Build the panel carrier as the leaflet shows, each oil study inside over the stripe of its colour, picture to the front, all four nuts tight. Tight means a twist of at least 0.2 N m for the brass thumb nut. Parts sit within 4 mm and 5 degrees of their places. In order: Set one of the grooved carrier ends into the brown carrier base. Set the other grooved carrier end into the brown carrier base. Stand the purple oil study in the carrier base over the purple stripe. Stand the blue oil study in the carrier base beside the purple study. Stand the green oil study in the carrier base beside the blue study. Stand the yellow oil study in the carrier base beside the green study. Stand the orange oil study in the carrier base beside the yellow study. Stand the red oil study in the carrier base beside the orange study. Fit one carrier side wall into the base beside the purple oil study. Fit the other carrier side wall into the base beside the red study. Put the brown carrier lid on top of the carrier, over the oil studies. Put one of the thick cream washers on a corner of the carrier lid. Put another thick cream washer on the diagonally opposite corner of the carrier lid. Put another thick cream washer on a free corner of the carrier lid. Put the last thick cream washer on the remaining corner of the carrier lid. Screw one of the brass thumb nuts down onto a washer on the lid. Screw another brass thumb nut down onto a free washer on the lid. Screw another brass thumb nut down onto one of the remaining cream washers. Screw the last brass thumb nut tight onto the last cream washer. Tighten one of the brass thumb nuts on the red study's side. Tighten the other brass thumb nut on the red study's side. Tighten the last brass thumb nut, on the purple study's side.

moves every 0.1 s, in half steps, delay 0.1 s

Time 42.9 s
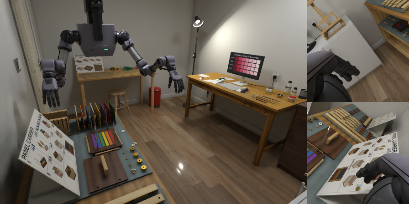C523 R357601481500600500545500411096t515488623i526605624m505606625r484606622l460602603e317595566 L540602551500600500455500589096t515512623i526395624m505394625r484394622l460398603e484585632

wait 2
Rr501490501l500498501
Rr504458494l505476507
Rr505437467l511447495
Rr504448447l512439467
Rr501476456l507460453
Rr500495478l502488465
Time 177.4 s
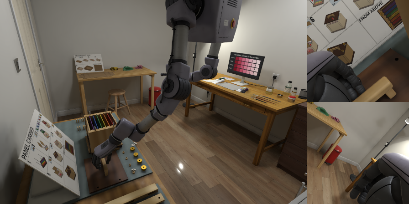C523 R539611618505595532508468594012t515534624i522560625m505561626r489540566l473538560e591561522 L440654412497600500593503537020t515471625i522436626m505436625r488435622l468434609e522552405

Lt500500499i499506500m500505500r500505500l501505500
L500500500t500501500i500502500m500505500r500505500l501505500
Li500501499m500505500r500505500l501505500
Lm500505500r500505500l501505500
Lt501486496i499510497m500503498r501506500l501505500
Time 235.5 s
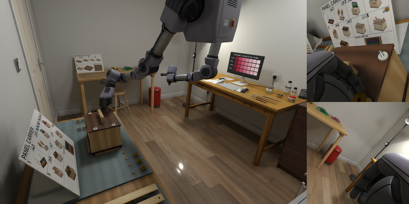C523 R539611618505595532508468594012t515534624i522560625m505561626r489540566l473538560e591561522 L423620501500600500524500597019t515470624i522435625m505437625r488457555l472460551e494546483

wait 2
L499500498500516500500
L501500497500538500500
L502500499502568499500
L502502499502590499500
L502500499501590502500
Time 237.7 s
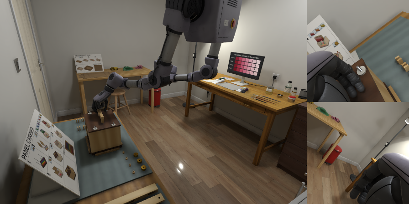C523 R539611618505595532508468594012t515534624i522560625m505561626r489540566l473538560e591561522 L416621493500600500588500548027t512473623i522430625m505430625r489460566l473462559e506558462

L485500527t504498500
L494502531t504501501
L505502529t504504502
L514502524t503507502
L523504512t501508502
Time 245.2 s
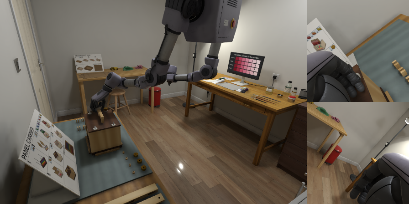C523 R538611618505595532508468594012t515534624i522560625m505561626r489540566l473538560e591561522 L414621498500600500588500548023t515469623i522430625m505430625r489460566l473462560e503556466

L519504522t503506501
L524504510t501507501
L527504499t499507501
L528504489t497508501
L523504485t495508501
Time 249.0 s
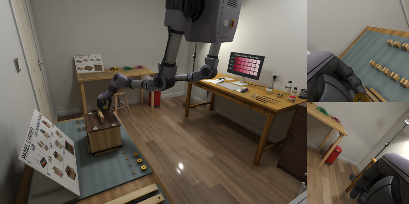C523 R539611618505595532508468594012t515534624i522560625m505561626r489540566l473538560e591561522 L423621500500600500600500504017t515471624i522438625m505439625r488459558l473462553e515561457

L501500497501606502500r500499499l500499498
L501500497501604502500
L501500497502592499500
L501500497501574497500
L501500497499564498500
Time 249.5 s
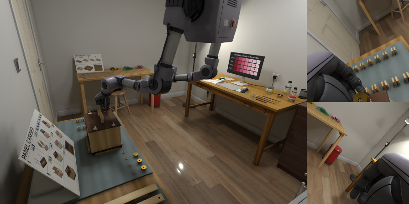C523 R539611618505595532508468594012t515534624i522560625m505561626r489540566l473538560e591561522 L423621500499600500562500422017t515470624i522437625m505439625r488457556l472461551e506560441

L500500496500558500500
L500500496501558497500
L500500496499558498500
L500500496499558498500
L500500496499558498500
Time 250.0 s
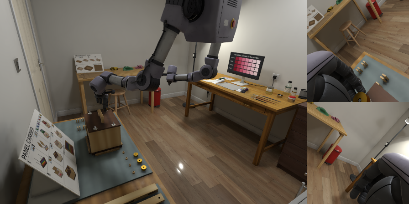C523 R539610618505595532508468594012t515534624i522560625m505561626r489540566l473538560e591561522 L423621500499600500510501400017t515470624i522437626m505439625r488457556l472461551e493555439

L500500496499558498500
L500500496499558498500
L498500497499560498500
L498500497497558499500
L498500497497558499500
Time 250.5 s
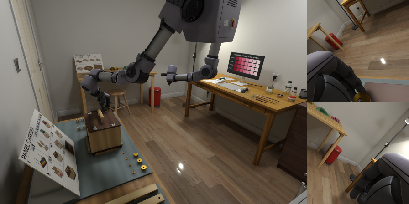C523 R539610618505595532508468594012t515534624i522560625m505561626r489540566l473538560e591561522 L423621500500600501456501410017t515470624i522437626m505439625r488457556l472461551e480548450

L497500495497556499500t502471489i499518493m500515493l500499500
L497500495497538499500t501486496i499508497m500507497
L500498496497514499500t500501500i500501500m500501500l500501500
L500498496497488499500i500499500m500500499l500501500
L500500496497470499500t500501500m500500499
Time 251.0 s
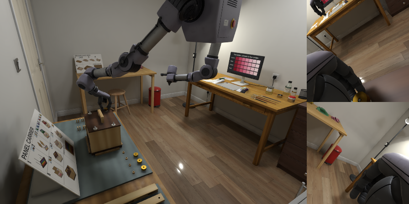C523 R539611618505595532508468594012t515534624i522560625m505561626r489540566l473538560e591561522 L423621500500600501425501433019t515471624i522436626m505437626r488457556l472460551e471539463

L498502497498442501500
L498502497500410500500t500502500i500499500m500500499
L503500496501394497500t500505500i500496499m500494500r500501502l500500501
L503500498501388497500m500493500r500501505l500501504
L502500499500388500500t500503500r500501505l501502505
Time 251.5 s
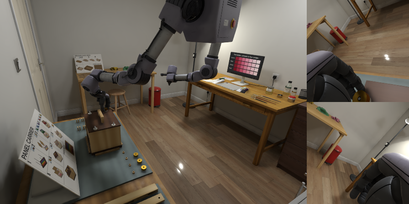C523 R539611618505595532508468594012t515534624i522560625m505561626r489540566l473538560e591561522 L423621500500600500489500401027t515474624i522432625m505433625r488458557l472461551e489554441

L503500501500388500500m500499500r500501506l500502505
L503500501501390502500i500501500r500501505l500500505
L501498502501388502500r500501504
L502500503501388502500
L500500504500388500500r500500501l500500501
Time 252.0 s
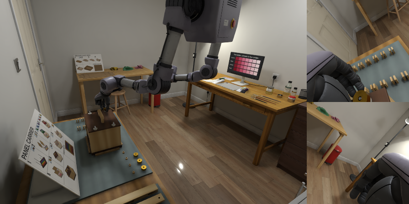C523 R539611618505595532508468594012t515534624i522560625m505561626r489540566l473538560e591561522 L423621500501600500573499432031t515476624i523430625m505430625r489460565l473462558e508560442

L500500504498388501500r500500501
L497500504498388501500
L499500503498400501500
L498498501497418502500
L498498501498448501500
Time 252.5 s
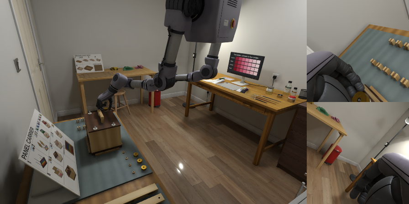C523 R539611618505595532508468594012t515534624i522560625m505561626r489540566l473538560e591561522 L423621500501600501597499525031t515476624i522431625m505430625r489460566l473462559e514560461

L498498501499478503500
L502500499498494501500
L502500499
hold
hold
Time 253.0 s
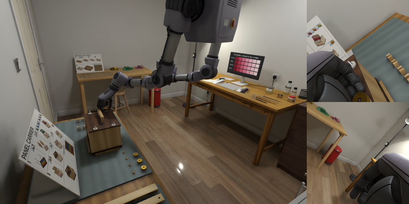C523 R539611618505595532508468594012t515534624i522560625m505561626r489540566l473538560e591561522 L423621500500600500588500547031t515476624i522431625m505430625r489460566l473462559e511558466

hold
L500500500500502500500
L500500500500506500500
L500502500500510500500
hold
L500500500
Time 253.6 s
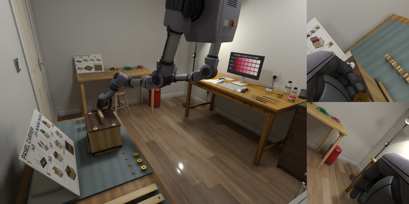C523 R539611618505595532508468594012t515534624i522560625m505561626r489540566l473538560e591561522 L423621500500600500590500543031t515476624i522431625m505430625r489460566l473462559e512559465

hold
Lt500497500i500503500m500504500
Lt500496500i500504500
Lt500496500m500504500
Lt500496500i500504500m500504500
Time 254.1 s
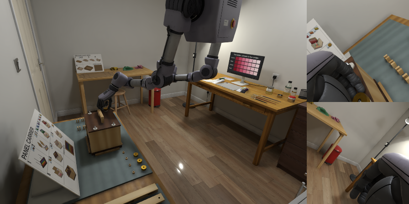C523 R539611618505595532508468594012t515534624i522560625m505561626r489540566l473538560e591561522 L423621500500600500590500543025t515474624i522434625m505434625r489460566l473462559e512559465

Lt500501500i500504500m500504500
Li500504500m500504500
Li500499500m500505500
Lt501490498i500504499m500504499r500500499
Lt502476493i499510496m500509495r500500497l500500498
Lt504465486i499517494m500515492
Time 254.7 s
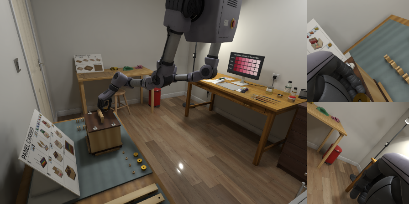C523 R539611618505595532508468594012t515534624i522560625m505561626r489540566l473538560e591561522 L423621500500600500590500543022t515474624i522436625m505438626r489460566l473462559e512559465

L500500500500512500500t503470489i499515495m500514493r500500497l500500497
L500498500500526500500t503477492i499512496m500511495r500500497
L500498500500542500500m500510495l500500498
L500500500500552500500r500500497l500500498
L500498500501556502500r500499497l500500498
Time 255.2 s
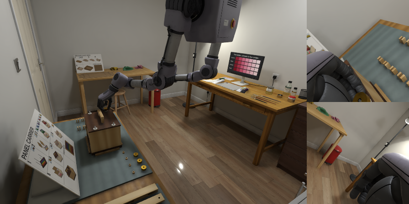C523 R539611618505595532508468594012t515534624i522560625m505561626r489540566l473538560e591561522 L423621500500600500598500521017t514470624i522437625m505439625r489460561l473462556e515560459

L500498500503558501500
L500500500502558499500r500499497l500499498
L500498500500558500500t503475491i499514495m500511495r500499498l500499498
L500498500500558500500t503478492i499513495m500510495r500499498l500499498
L500500500500556500500t503477491i499514495r500499499l500499498
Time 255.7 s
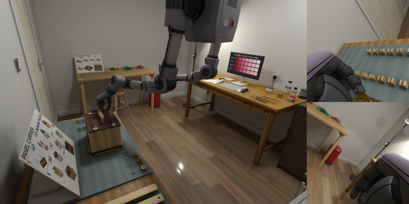C523 R539611618505595532508468594012t515534624i522560625m505561626r489540566l473538560e591561522 L423621500500600500596500471017t515470624i522437625m505439624r488458557l473461553e515561450

L502498499500558500500t503478492r500499499
L502498499500558500500i499513496m500510496l500499499
L502500499500558500500t502477492i499514495
L502500499500558500500t502476491i499516495m500511495
L502500499502558499500t501476491
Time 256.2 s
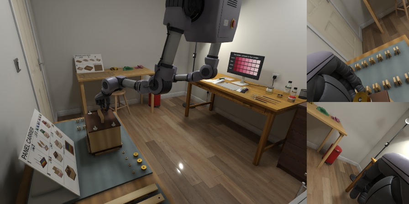C523 R539611618505595532508468594012t515534624i522560625m505561626r489540566l473538560e591561522 L423621500499600500567500426017t516470624i522436625m505439625r488457556l472460551e507560441

L502500499501558497500t502472489i499518494m500513494
L502500499499558498500t502469487i498520493m500514493
L502500499499558498500i498520492
L502500499500558500500
L502500499500558500500
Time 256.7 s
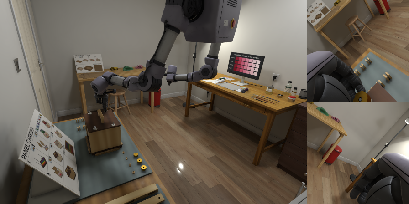C523 R538611618505595532508468594012t515534624i522560625m505561626r489540566l473538560e591561522 L423621500500600500519500402016t516469624i522436625m505440625r488457556l472460551e494556439

L503500498499558498500
L503500498499558498500
L503500496499548498500
L503500496499530498500
L504500495499522498500
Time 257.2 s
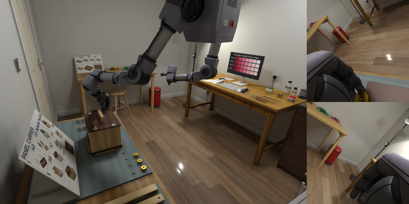C523 R538610618505595532508468594012t515534624i522560625m505561626r489540566l473538560e591562522 L422621500500600501468501405016t517469624i522435625m505441624r488457556l472460551e482550447

L504500495497522499500
L499500498500496500500t500470487i498522492m500512494
hold
hold
hold
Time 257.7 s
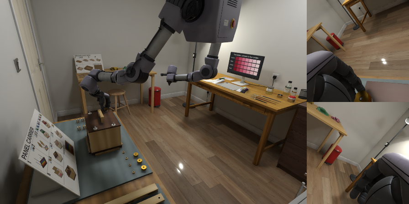C523 R539611618505595532508468594012t515534624i522560625m505561626r489540566l473538560e591561522 L423621500500600502462502407016t516469624i522435626m505441624r488457556l472460551e480549448

hold
hold
hold
hold
Lt499470487i498522491m500511495
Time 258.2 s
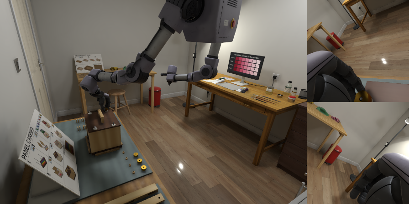C523 R539611618505595532508468594012t515534624i522560625m505561626r489540566l473538560e591561522 L423621500500600502463501407016t516469623i522435626m505441624r488457556l472460551e480549448

hold
Lt499484495i499512497m500506498
L500498500t501500500i500500501m500501500
Lt501501500i500499500m500499500
L502498499
